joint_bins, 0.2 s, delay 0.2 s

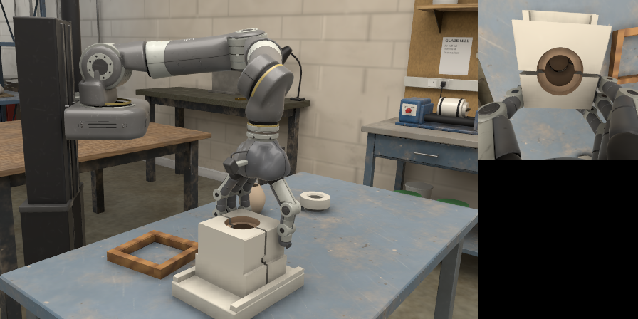R joints 8 81 -81 93 51 98 100, 402 -483 121, -1 1 -100, -65 76 1, 108, tips 0 -67 176, 30 65 178, 0 65 178, -30 45 178. Torso joints 894. Base. Camera 242 -1331 459, 14 96 -23, 99 -13 3

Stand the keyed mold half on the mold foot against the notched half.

128 128 128 129 128 128 127 156 128 128 128 128 128 128 128 128 128 128 128 128 128 128 128 128
